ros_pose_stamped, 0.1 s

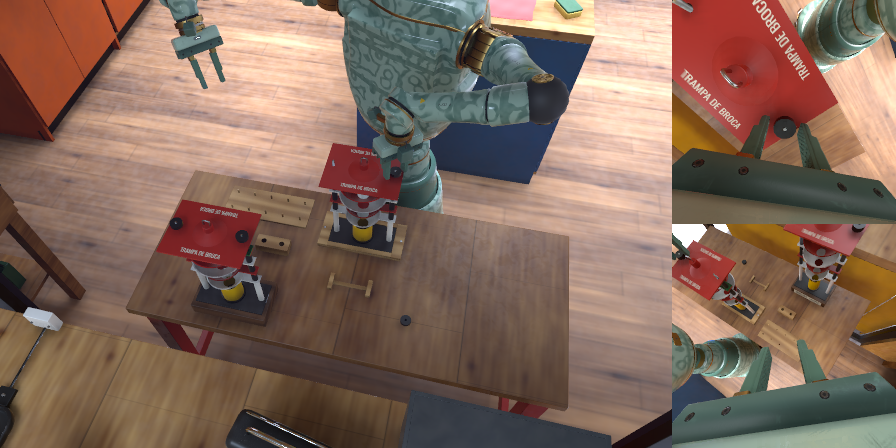R 488 -288 465, 20 49 -85, 93 -37 0, 36. L 360 186 331, 0 0 -100, -90 43 0, 40. Base. Camera 1120 629 1365, -43 -37 -82, -61 79 -3
right_pose: {position: {x: 0.4881, y: -0.2877, z: 0.4649}, orientation: {x: -0.796, y: -0.539, z: -0.229, w: 0.155}}
right_gripper: {position: 0.0364}
left_pose: {position: {x: 0.3596, y: 0.1858, z: 0.3311}, orientation: {x: 0.533, y: -0.846, z: -0.001, w: 0.002}}
left_gripper: {position: 0.0400}
base: {forward: 0.0000, left: 0.0000, turn_left: 0.000}

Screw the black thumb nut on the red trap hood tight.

right_pose: {position: {x: 0.4882, y: -0.2877, z: 0.4648}, orientation: {x: -0.796, y: -0.539, z: -0.229, w: 0.155}}
left_pose: {position: {x: 0.3586, y: 0.1855, z: 0.3317}, orientation: {x: 0.449, y: -0.893, z: -0.002, w: 0.002}}
left_gripper: {position: 0.0220}
base: {forward: 0.0000, left: -0.0001, turn_left: 0.000}
